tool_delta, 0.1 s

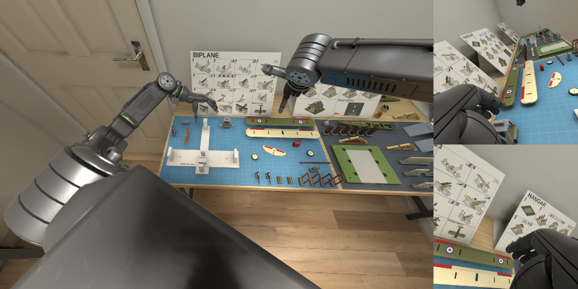R 223 341 393, 0 100 0, 54 0 84, 81, tips 13 -10 103, 18 89 104, 3 90 105, -11 90 102, -24 88 86. L -46 497 484, 32 90 -29, -89 19 -41, 81, tips 13 10 103, 18 -89 104, 3 -90 105, -11 -90 102, -24 -88 86. Base. Head 32 56. Camera 1430, 0 83 55, 100 0 0

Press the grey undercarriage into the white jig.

R500500500500500500500 L502444531492491520500 B500500500
